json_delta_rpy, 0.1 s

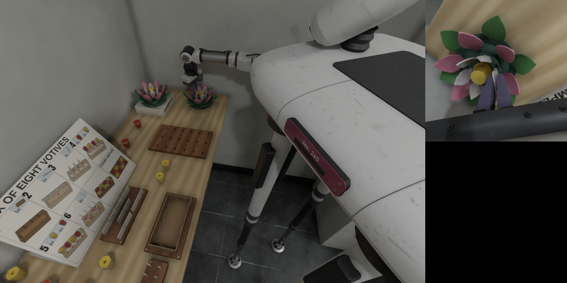R 840 205 102, 7 -12 -99, -52 84 -14, 5. Base. Camera -153 407 768, 65 -20 -74, -30 -95 0

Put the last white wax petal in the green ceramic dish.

{"arm": {"position": {"x": 0.0, "y": -1.2, "z": -1.6}, "rotation": {"roll": 0.0, "pitch": 0.0, "yaw": 0.3}, "grip": 0.00}}
